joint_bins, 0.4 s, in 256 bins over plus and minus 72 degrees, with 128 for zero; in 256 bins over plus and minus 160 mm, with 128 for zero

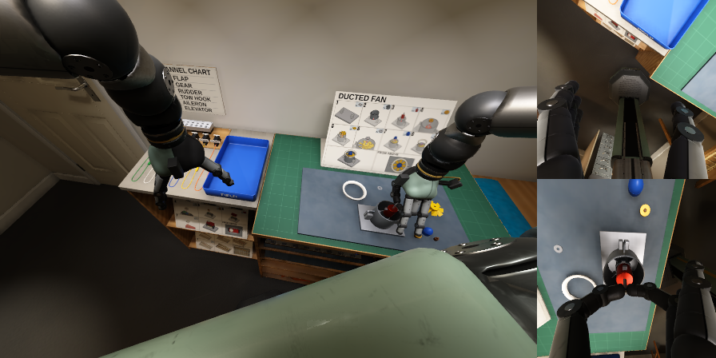R joints 13 118 -32 131 -61 13 -39, 289 -480 969, -6 2 -100, -94 33 7, 0, tips 0 -11 128, 23 88 141, 0 7 130, -23 83 143. L joints 131 24 -106 121 -71 33 -82, 407 66 1120, 0 0 -100, 0 -100 0, 126, tips 0 76 145, 23 -74 147, 0 -74 147, -23 -74 147. Torso joints 750. Base. Camera 127 -24 1470, 59 -17 -79, -28 -96 0

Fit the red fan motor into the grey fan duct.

128 128 128 128 128 128 128 0 128 128 128 128 128 128 128 128 128 128 128 128 128 128 128 128 128 128 128 255 128 128 128 128 128 128 128 128 128 128 128 128 128 128 128 128
